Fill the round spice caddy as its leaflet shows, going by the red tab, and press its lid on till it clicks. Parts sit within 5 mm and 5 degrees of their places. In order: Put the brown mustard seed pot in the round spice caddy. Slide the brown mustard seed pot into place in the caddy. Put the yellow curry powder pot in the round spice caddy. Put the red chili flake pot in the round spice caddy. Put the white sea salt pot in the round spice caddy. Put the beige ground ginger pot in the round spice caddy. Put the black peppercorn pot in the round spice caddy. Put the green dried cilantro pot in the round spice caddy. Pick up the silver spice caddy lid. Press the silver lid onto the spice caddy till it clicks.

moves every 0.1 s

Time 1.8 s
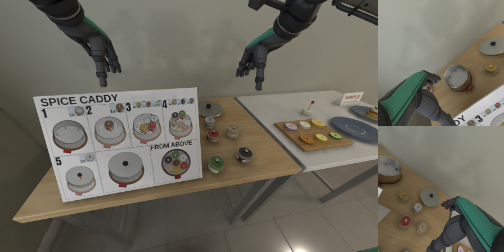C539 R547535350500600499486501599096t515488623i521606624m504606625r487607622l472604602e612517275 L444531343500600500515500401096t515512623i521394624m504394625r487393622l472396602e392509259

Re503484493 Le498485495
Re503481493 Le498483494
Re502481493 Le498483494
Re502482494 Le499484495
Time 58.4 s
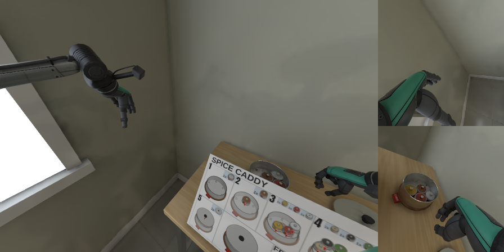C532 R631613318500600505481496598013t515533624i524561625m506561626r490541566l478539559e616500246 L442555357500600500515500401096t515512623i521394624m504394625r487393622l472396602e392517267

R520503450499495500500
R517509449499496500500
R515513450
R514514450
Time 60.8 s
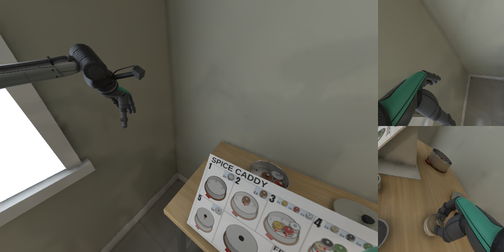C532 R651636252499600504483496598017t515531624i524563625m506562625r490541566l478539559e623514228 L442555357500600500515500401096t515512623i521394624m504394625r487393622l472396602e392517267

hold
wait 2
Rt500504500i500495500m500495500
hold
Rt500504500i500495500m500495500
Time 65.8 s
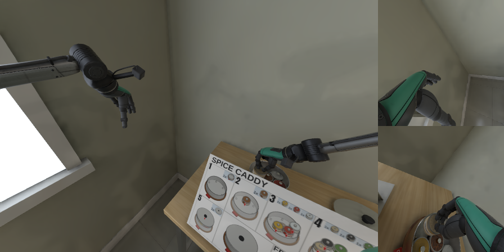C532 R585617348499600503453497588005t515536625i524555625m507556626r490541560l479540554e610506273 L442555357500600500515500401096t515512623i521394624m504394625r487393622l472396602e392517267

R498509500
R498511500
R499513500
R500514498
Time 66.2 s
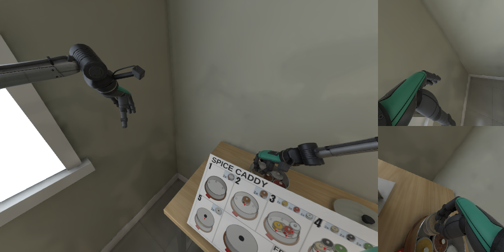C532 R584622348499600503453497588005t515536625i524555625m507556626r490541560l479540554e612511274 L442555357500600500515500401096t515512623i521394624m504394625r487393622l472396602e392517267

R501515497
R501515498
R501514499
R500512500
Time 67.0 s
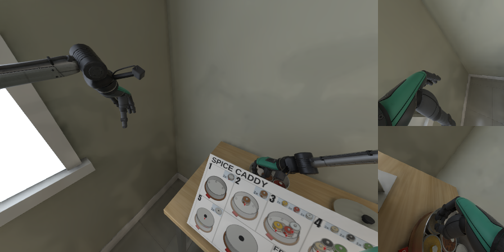C532 R584631347498600503453496588005t515536625i524555625m507556625r490541560l479540554e615520274 L442555357500600500515500401096t515512623i521394624m504394625r487393622l472396602e392517267

hold
Rt500504499i500499500m500498500
Rt500501500m500499500
Rt500499500i500501500m500501500
Rt500499500
Rt500498500i500502500m500502500
Rt500497500i500503500m500503500
Rt500496500i500503500m500503500
Rt500496500
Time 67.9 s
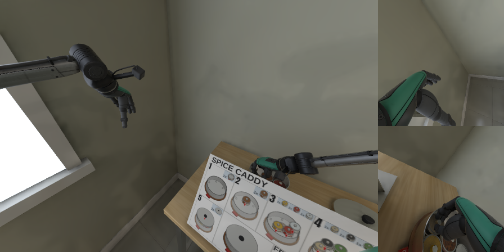C532 R584631347498600503453496588011t515534624i524559626m507560626r490541560l479540554e615520274 L442555357500600500515500401096t515512623i521394624m504394625r487393622l472396602e392517267

Rt500496500
hold
R500498500t500497501
R500488500
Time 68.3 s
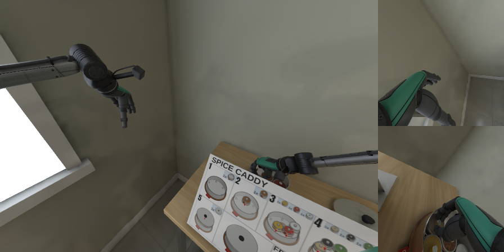C532 R584631347499600503453497588015t515530624i524560626m507561626r490541560l479540554e615520274 L442555357500600500515500401096t515512623i521394624m504394625r487393622l472396602e392517267

R502478498t501500500i500501499m500501499r500500501l500500501
R516475491500498500500t500503500i500501500r500500502l500500502
R531477482500495501500i499501500r500500503
R542479478500491501500r500500503l500500502
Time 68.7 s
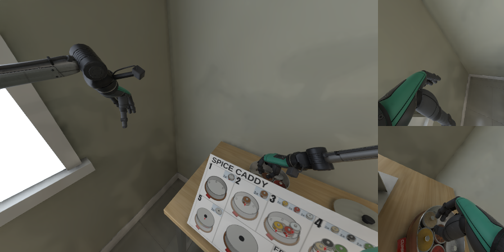C532 R591622344498600504451496587015t515531625i524561625m507561625r490541562l478540556e614510269 L442555357500600500515500401096t515512623i521394624m504394625r487393622l472396602e392517267

R546482475499489500500
R545485471499488499500t500501499r500500502l500500502
R541487466499487499500m500499500
R532492458499487500500
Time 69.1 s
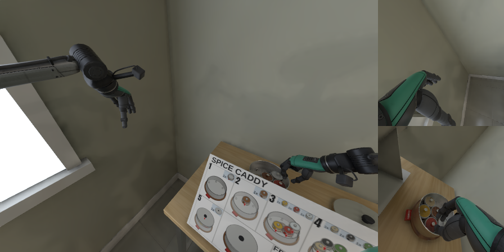C532 R609615332498600504437496577013t515533624i523561625m507561625r490541565l478540558e613504262 L442555357500600500515500401096t515512623i521394624m504394625r487393622l472396602e392517267

R525497452499487500500r500499501l500499501
R518502448499489500500
R514505446499491500500r500499501
R511507446499493500500l501500501
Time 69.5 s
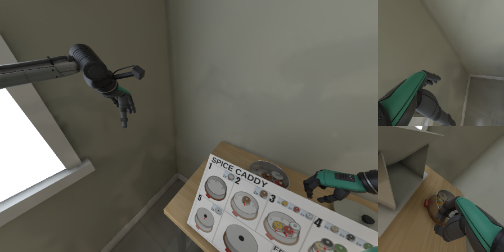C532 R617615311497600503425496567013t515533624i523561625m507561625r490540566l478539559e615501254 L442555357500600500515500401096t515512623i521394624m504394625r487393622l472396602e392517267

R508508446499495500500e500494486
R507509445e499495486
R506509445499500500500e500496485
R506509445499503500500e500497485
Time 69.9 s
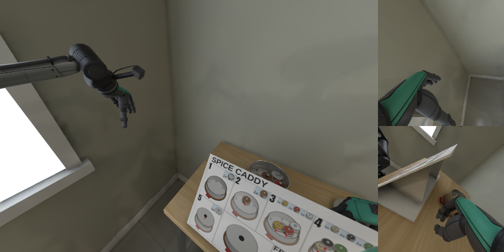C532 R620619287497600503423496564013t515533624i523561625m507560625r490540566l479539560e615499246 L442555357500600500515500401096t515512623i521394624m504394625r487393622l472396602e392517267

R507508446500506500500
R506509446500508501500
R506509446499509501500
R506509446499510500500
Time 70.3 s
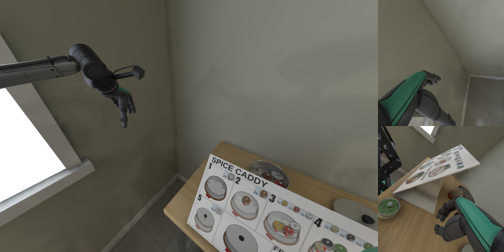C532 R623622265497600503431495572013t515533624i523561625m507560625r490540566l479539560e616498239 L442555357500600500515500401096t515512623i521394624m504394625r487393622l472396602e392517267

R506509446499511500500
R505509447499511500500
R506509448499511500500
R505508453500509500500
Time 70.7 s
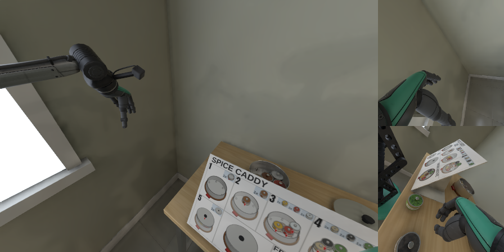C532 R626626242497600503443496582013t515533624i523561625m507560625r490540566l479539560e618502233 L442555357500600500515500401096t515512623i521394624m504394625r487393622l472396602e392517267

R504508461500506500500
R504508471499504500500
R503507480499502500500
R501504489
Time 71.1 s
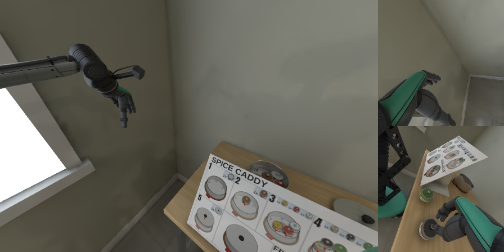C532 R627629229497600504449495586013t515533624i523561625m507560625r490540566l479539560e620507230 L442555357500600500515500401096t515512623i521394624m504394625r487393622l472396602e392517267

R500502496
hold
hold
hold
R501505499t500498500i500502500m500502500
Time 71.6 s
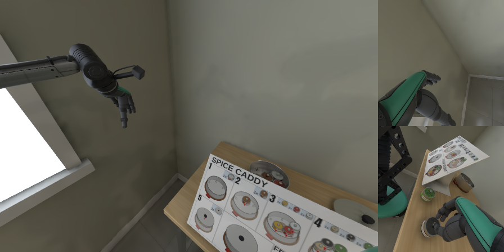C532 R627630227497600503449496586013t515533624i523561625m507560625r490540566l479539560e620508230 L442555357500600500515500401096t515512623i521394624m504394625r487393622l472396602e392517267

R501511499
R501513499500500499500
R501511500
R500508500
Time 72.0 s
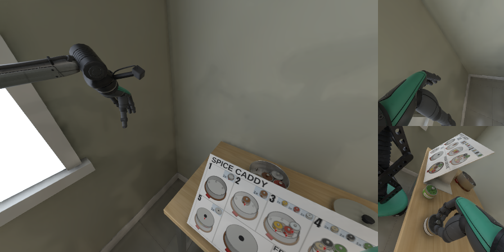C532 R628634227498600503449496586017t515531624i523563625m507562625r490540566l479539560e622512230 L442555357500600500515500401096t515512623i521394624m504394625r487393622l472396602e392517267

R500505500
R500503500
hold
hold
Rt500504500i500495500m500496500
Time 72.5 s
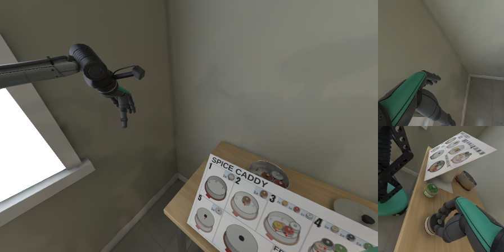C532 R628636227498600503449496586017t515531624i523563625m507562625r490540566l479539560e623513230 L442555357500600500515500401096t515512623i521394624m504394625r487393622l472396602e392517267

hold
Ri500495500m500495500
Rt500504500i500495500m499500500
Ri500494500m500501500
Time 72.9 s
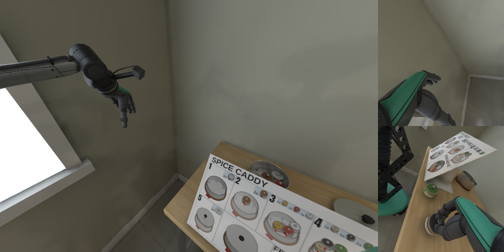C532 R628636227498600503449496586009t515535624i524557626m506559625r490540566l479539560e623513230 L442555357500600500515500401096t515512623i521394624m504394625r487393622l472396602e392517267

Rt500503501i500500499
Ri500501499
Rt500503499i499496499m500497499r500500499l500500499
R500501500i499494499r500500497l500500497
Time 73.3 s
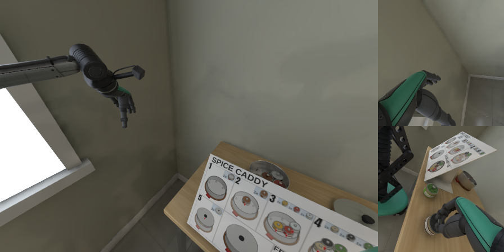C532 R628636227499600503449497586006t515537625i524557626m507560625r490540566l479539560e623513230 L442555357500600500515500401096t515512623i521394624m504394625r487393622l472396602e392517267

Rt500504498i499493499m499496499
R500496502i499495499r500500497l500500497
R501488506500501500500t501504499i499496499m500497499r500501497
R502482516500503500500t501505499l500501498
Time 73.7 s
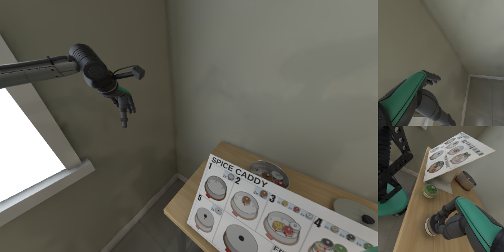C532 R628634228498600503449496586005t514537624i524553626m506559625r490540562l479540556e622511230 L442555357500600500515500401096t515512623i521394624m504394625r487393622l472396602e392517267

R503479530500504500500
R504480542500505500500
R505481548500505501500
R505482551501506501500
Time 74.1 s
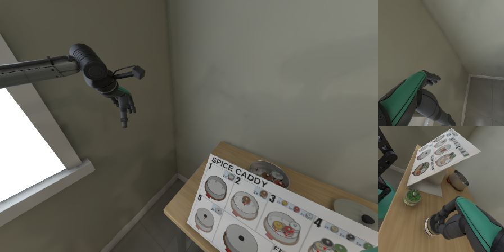C532 R630626244498600503455497589005t515537624i524553626m506559625r490541561l478541555e617501232 L442555357500600500515500401096t515512623i521394624m504394625r487393622l472396602e392517267

R505483552501507500500
R505483552501507500500
R506484552500508500500i500498499r500501499
R505484553500509500500
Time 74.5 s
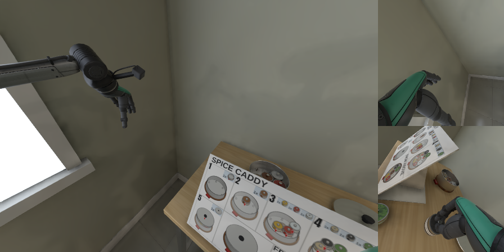C532 R632619266498600503465496594005t515537624i524553626m506559625r490541560l478541555e614496236 L442555357499600500515500401096t515512623i521394624m504394625r487393622l472396602e392517267

R505484553501510500500
R505484552501510499500
R506484552501511499500
R503485552501512500500
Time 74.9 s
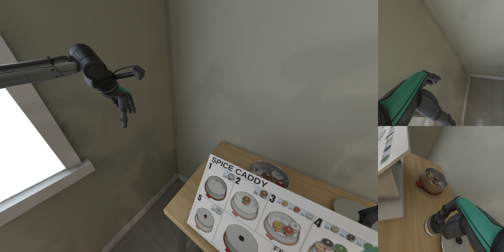C532 R634613289499600503479496598004t515537624i524553625m506559625r490542560l478541555e611493239 L442555357499600500515500401096t515512623i521394624m504394625r487393622l472396602e392517267

R497487551501513500500
R487491549501514499500
R476495546501515499500
R471498540500514500500
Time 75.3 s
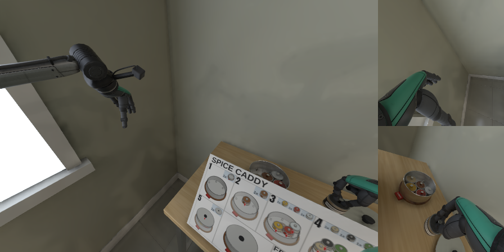C532 R629609310500600504500496600004t515537624i524553625m506559625r490542560l478541555e612494239 L442555357500600500515500401096t515512623i521394624m504394625r487393622l472396602e392517267

R473499532500512500500e527545461
R476499528500510500500e527553468
R476498532501511499500e522550489
R471499538500513499500
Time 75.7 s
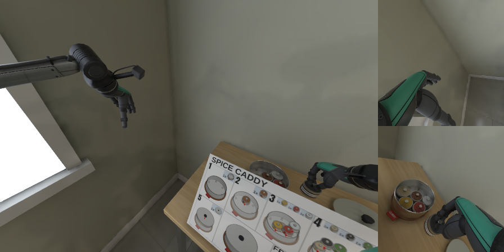C532 R618609324500600503517497599004t515537624i524553625m506559625r490542560l478541555e622513230 L442555357500600500515500401096t515512623i521394624m504394625r487393622l472396602e391517267

R467499543501515499500
R466499545501516500500
R466500544501515500500
R467502542500514500500
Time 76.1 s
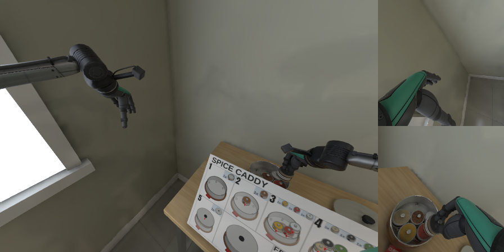C532 R604609342501600504538496593004t515537624i524553625m506559625r490542560l478541555e627531244 L442555357500600500515500401096t515512623i521394624m504394625r487393622l472396602e392517267

R469504539500512499500
R472506535500510499500
R478509528500508500500
R485510519500505500500
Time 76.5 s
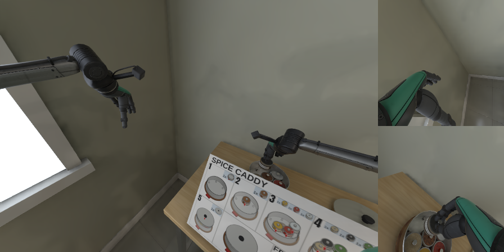C532 R592612357501600503551497586004t515537624i524553625m506559625r490542560l478541555e623547262 L442555357499600500515500401096t515512623i521394624m504394625r487393622l472396602e392517267

R491509510501503499500
R496505504
hold
hold
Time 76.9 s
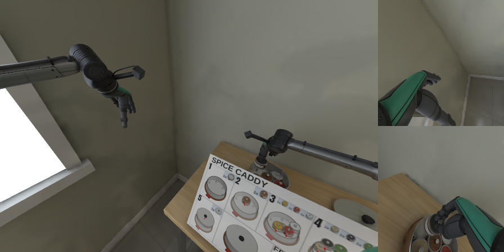C532 R590614360502600504554495584004t515537624i524553625m506559625r490542560l478541555e621551265 L442555357500600500515500401096t515512623i521394624m504394625r487393622l472396602e392517267

Rt502505498i499497499
hold
hold
hold
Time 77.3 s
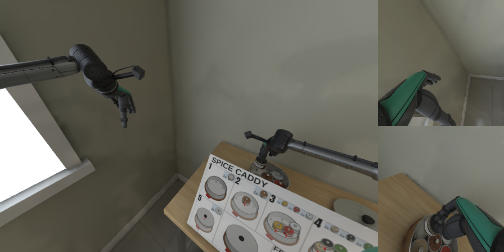C532 R590614360502600504554495584004t516537624i524553625m506559625r490542560l478541555e621551265 L442555357500600500515500401096t515512623i521394624m504394625r487393622l472396602e392517267

hold
hold
hold
R500500499
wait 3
R498502500
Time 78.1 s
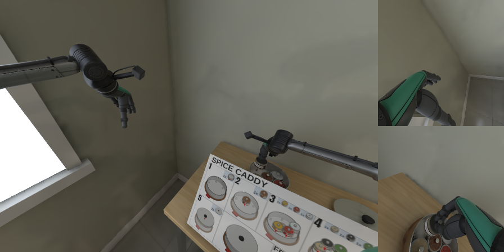C532 R590614359502600504554495584004t516537624i524553625m506559625r490542560l478541555e621551265 L442555357500600500515500401096t515512623i521394624m504394625r487393622l472396602e392517267

R496506500t500504499
R496509500501500500500
R497509501
R499509502
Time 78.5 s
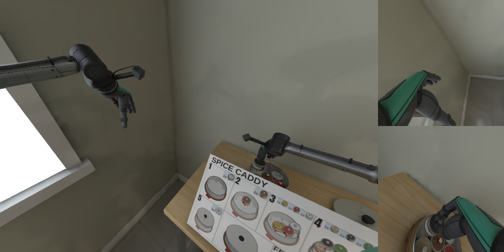C532 R589618360502600505554495584004t515537624i524553625m506559625r490542560l478541555e620552266 L442555357500600500515500401096t515512623i521394624m504394625r487393622l472396602e392517267

R499510502
R500511501
R499512500
R499514499
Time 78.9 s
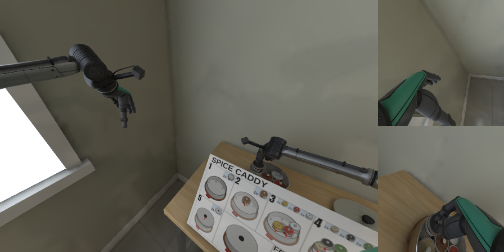C532 R589623360502600505554495584004t515537624i524553625m506559625r490542560l478541555e619554267 L442555357500600500515500401096t515512623i521394624m504394625r487393622l472396602e392517267

R498515498
R499515498
R499515499
R500513499
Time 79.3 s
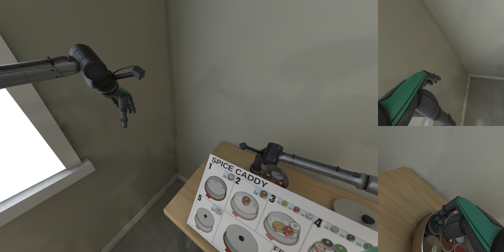C532 R588629360503600505554495584004t515537624i524553625m506559625r490542560l478541555e618557268 L442555357500600500515500401096t515512623i521394624m504394625r487393622l472396602e392517267

R500510499
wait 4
R500501500t500502500i500499500m500499500
Rt501500500i500501500m500499500
Rt500499500m500501500
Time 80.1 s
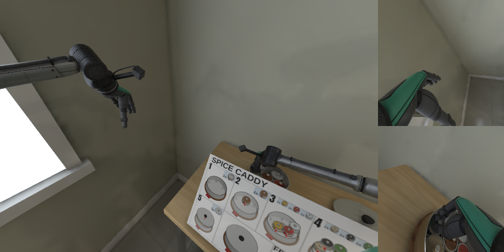C532 R588632360502600505554495584005t515536624i524554626m506559626r490542560l478541555e618558268 L442555357500600500515500401096t515512623i521394624m504394625r487393622l472396602e392517267

Rt500498500i500502500m500502500
Rt500497500i500502500m500503500
Ri500502500
Rt500496500i500502500m500501500
Ri500501500m500499500
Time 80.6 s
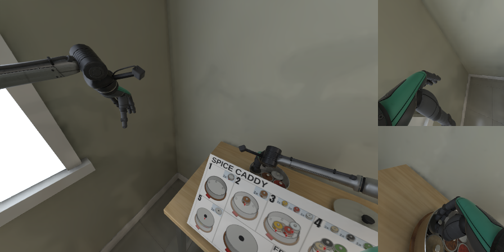C532 R588632360502600505554495584009t515535624i524556625m506562626r490542560l478541555e618558268 L442555357500600500515500401096t515512623i521394624m504394625r487393622l472396602e392517267

R500494500t500496501
R500483499t500496501
R501468498500498500500t500499501i500503500r500500502l500500501
R502458495500494500500t500501500i500504500l500500502
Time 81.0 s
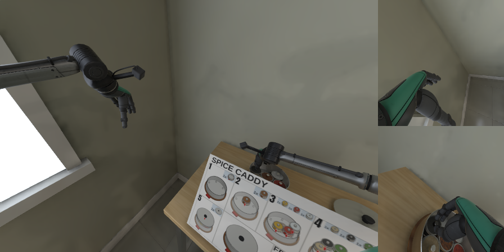C532 R588625359502600505553495585013t515531624i524557625m506561626r490542560l478541555e620555266 L442555357500600500515500401096t515512623i521394624m504394625r487393622l472396602e392517267

R506455487500490500500
R510457476500486500500r500500502l500500502
R515465465500484500500
R518477456499483500500r499500502e511451448
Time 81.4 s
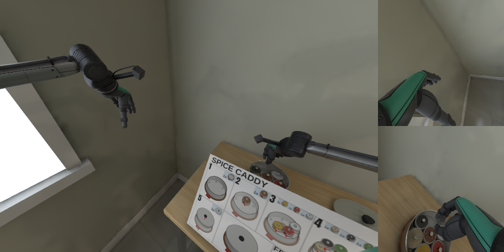C532 R592608350502600506536494593014t515532624i524561626m506561626r490541563l478541557e626539253 L442555357500600500515500401096t515512623i521394624m504394625r487393622l472396602e392517267

R520489452499482501500r499500502l500499501
R521497451499482501500
R521503451499482500500r500499501
R521507450499482501500l501500501
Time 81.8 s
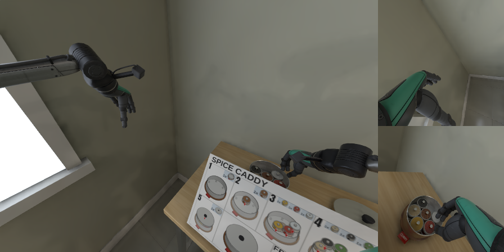C532 R601605330501600505511494599014t515532624i524561626m506561626r490541565l478540558e625519232 L442555357500600500515500401096t515512623i521394624m504394625r487393622l472396602e392517267

R521509450499482501500r500499501
R521509451499484501500l501500501
R521510452500486500500e472446514
R521510452500488500500e475457521
